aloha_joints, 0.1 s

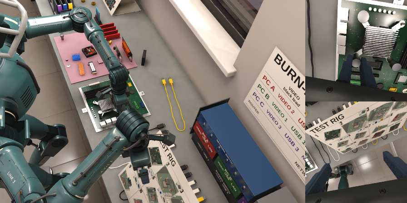R joints 121 65 -87 89 98 -112 28, 446 -402 362, 17 -1 -98, -4 -100 0, 110. L joints 90 13 -101 86 90 -79 -102, 461 4 65, 0 0 -100, -8 100 0, 17. Torso joints 323. Base. Camera 296 -757 1170, 23 55 -80, 96 -25 11
[1.570, 0.228, -1.757, 1.506, 1.579, -1.384, -1.786, 0.15, 2.107, 1.141, -1.512, 1.558, 1.716, -1.961, 0.483, 1.00, 0.323, 0.000, 0.000, 0.000]

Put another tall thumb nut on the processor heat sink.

[1.577, 0.229, -1.765, 1.510, 1.581, -1.376, -2.317, 0.00, 2.107, 1.140, -1.512, 1.557, 1.716, -1.961, 0.482, 1.00, 0.322, 0.000, 0.000, 0.000]
